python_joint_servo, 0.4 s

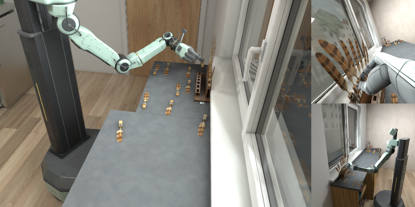R joints -63 37 75 -76 -87 127, 608 503 939, 85 27 -45, 41 -87 25, 3, tips 19 39 148, 22 69 150, 8 54 76, -13 52 67. Torso joints 484. Base. Camera 1212 -868 1643, -46 68 -57, 83 56 1
arm.servo_j([-1.098, 0.650, 1.317, -1.319, -1.514, 2.220])
arm.gripper.move(0.003)
arm.move_thumb(0.019, 0.039, 0.148)
arm.move_index(0.022, 0.069, 0.150)
arm.move_middle(0.008, 0.054, 0.076)
arm.move_ring(-0.013, 0.052, 0.067)
torso.move(0.484)
base.move(0.000, 0.000, 0.000)

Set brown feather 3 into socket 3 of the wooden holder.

arm.servo_j([-1.144, 0.819, 0.949, -1.357, -1.524, 2.493])
arm.gripper.move(0.001)
arm.move_thumb(0.021, 0.054, 0.144)
arm.move_index(0.024, 0.055, 0.145)
arm.move_middle(0.008, 0.053, 0.076)
